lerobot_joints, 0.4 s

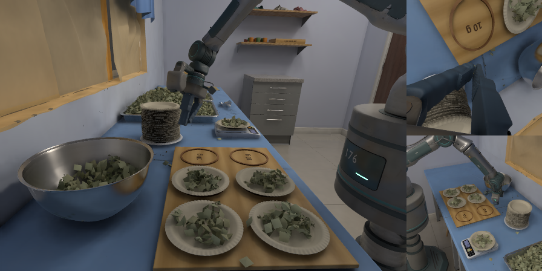R joints 31 54 84 35 44 -16, 639 -246 117, 25 31 -92, 59 70 40, 2. Torso joints 221. Base. Camera 617 531 342, -6 -94 -33, -100 5 3
{"j1.pos": 30.6, "j2.pos": 53.6, "j3.pos": 83.9, "j4.pos": 34.6, "j5.pos": 44.5, "j6.pos": -16.5, "grip.pos": 2, "t1.pos": 220.9, "forward.pos": 0.0, "left.pos": 0.0, "turn_left.pos": 0.0}

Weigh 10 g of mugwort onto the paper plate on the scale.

{"j1.pos": 34.2, "j2.pos": 49.8, "j3.pos": 91.2, "j4.pos": 34.9, "j5.pos": 35.6, "j6.pos": -4.6, "grip.pos": 7, "t1.pos": 220.9, "forward.pos": 0.0, "left.pos": 0.0, "turn_left.pos": 0.0}
